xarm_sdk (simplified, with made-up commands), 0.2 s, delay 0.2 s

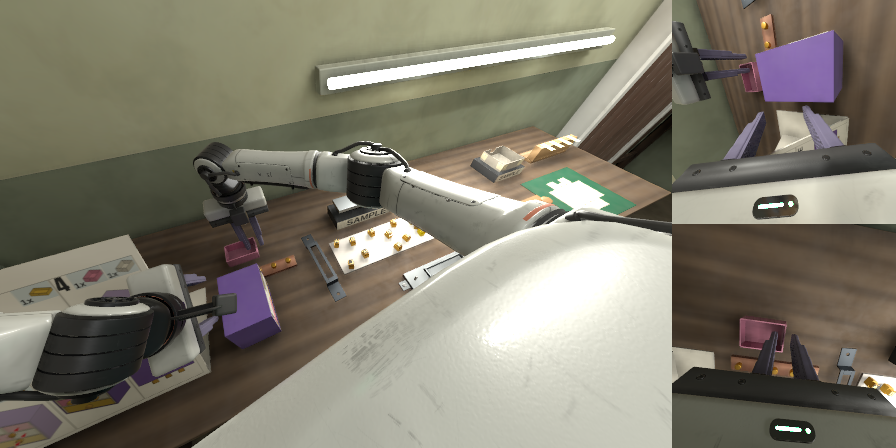R 569 -54 39, 0 0 -100, -16 -99 0, 25. L 419 79 119, 52 -8 -85, -84 12 -52, 70. Base. Camera 134 -43 552, 54 -36 -76, -55 -84 0
right.set_servo_cartesian([569.1, -54.3, 38.7, 180.0, 0.0, -9.2])
right.set_gripper_position(163)
left.set_servo_cartesian([418.7, 79.2, 119.4, -148.4, 0.1, -98.4])
left.set_gripper_position(464)
base.move(0.0, 0.0, 0.0)

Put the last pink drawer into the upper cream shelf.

right.set_servo_cartesian([569.4, -54.5, 25.5, 180.0, -0.1, -8.9])
right.set_gripper_position(0)
left.set_servo_cartesian([416.7, 73.2, 56.6, -148.7, 0.1, -98.0])
base.move(0.0, -0.1, 0.0)
